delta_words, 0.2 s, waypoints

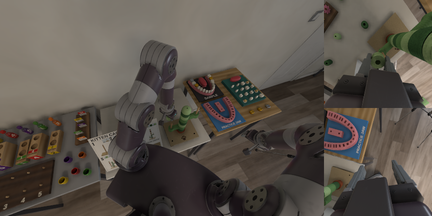R 492 654 220, 31 90 30, 71 -1 -70, 78. L 48 701 390, 12 98 17, 81 0 -59, 39. Base. Head 25 57. Camera 951, 0 84 55, 100 0 0

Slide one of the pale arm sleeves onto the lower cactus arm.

R right 0 L right 18 up 1 near 18 tipnear 1 close 10 B500500500
